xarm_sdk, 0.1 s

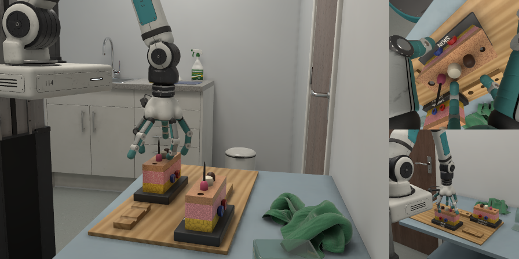R 413 97 903, -3 2 -100, 99 15 -2, 85, tips 0 -59 146, 112 -36 129, 34 47 147, -20 28 147, -112 -36 129. Camera 960 -821 1170, -43 88 -19, 90 45 2
arm.set_servo_cartesian([413.3, 96.6, 903.0, -178.6, -1.2, 98.5])
arm.set_gripper_position(456)
arm.move_thumb(0.0, -58.8, 146.5)
arm.move_index(111.8, -35.9, 129.4)
arm.move_middle(34.2, 47.1, 146.8)
arm.move_ring(-19.8, 27.9, 146.8)
arm.move_little(-112.0, -36.5, 129.3)

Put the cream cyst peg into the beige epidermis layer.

arm.set_servo_cartesian([413.0, 96.4, 926.4, -178.7, -1.2, 98.5])
arm.set_gripper_position(461)
arm.move_thumb(0.0, -58.9, 146.5)
arm.move_index(111.4, -36.5, 128.9)
arm.move_middle(34.3, 47.3, 146.7)
arm.move_ring(-19.5, 27.3, 146.6)
arm.move_little(-112.1, -35.9, 129.3)
